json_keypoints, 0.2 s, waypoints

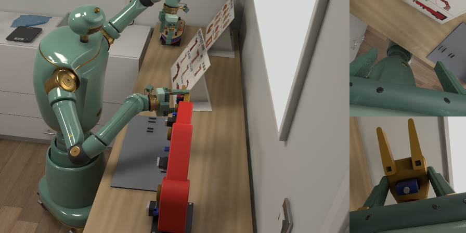R 619 -193 242, 90 44 -2, 0 5 100, 72. L 441 175 342, -14 -2 -99, 48 -88 -5, 110. Base. Camera 807 -1513 1128, -14 80 -59, 97 21 6
{"right": {"points": [511.6, -245.9, 244.6, 619.1, -195.1, 195.8, 619.3, -190.4, 287.5]}, "left": {"points": [457.6, 177.4, 460.6, 472.0, 118.1, 338.6, 409.4, 231.8, 345.1]}, "base": [0.0, 0.0, 0.000]}

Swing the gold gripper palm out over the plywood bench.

{"right": {"points": [510.4, -243.2, 266.3, 617.7, -192.3, 222.1, 617.3, -186.2, 303.4]}, "left": {"points": [456.9, 178.9, 460.4, 471.5, 119.3, 338.5, 409.2, 233.2, 344.6]}}
